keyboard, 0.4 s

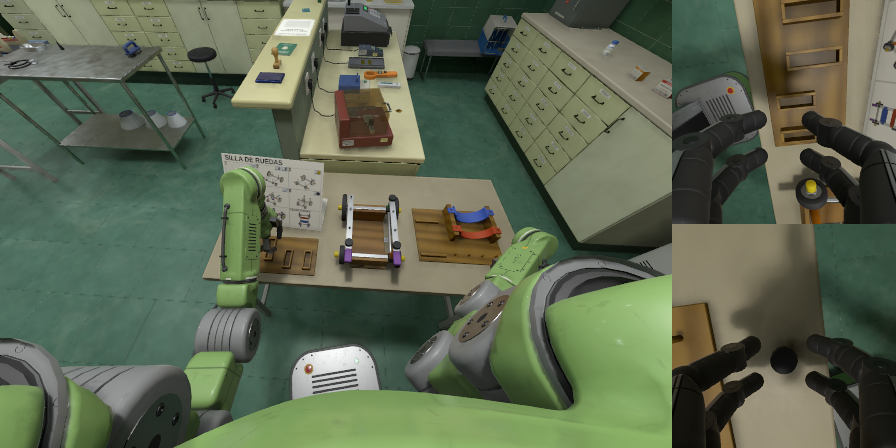R 588 777 280, 22 97 -4, -18 0 -98, 37, tips 18 -27 147, 18 27 147, -18 27 147, -18 -27 147. L -207 623 351, 0 100 0, 20 0 98, 29, tips 19 22 147, 18 -23 147, -18 -22 146, -18 23 147. Base. Head -8 56. Camera 810, 0 83 56, 100 0 0

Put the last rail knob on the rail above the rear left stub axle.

R> a4 w1 i2 j12 x14 thumb 0 6 -2 index 0 -7 -2 middle 0 -7 -2 ring 0 7 -2
